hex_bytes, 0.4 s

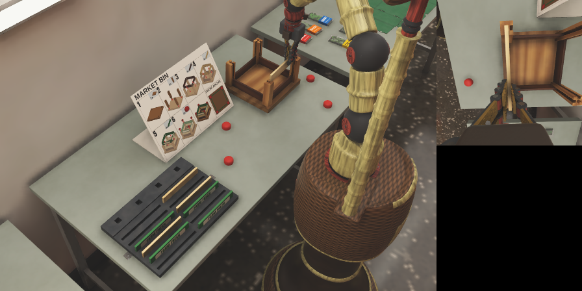R 293 1301 1650, 2 100 3, -78 0 63, 7. Base. Camera 2306, 0 75 67, 100 0 0

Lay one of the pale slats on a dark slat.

80380A858800800800FFF800800800
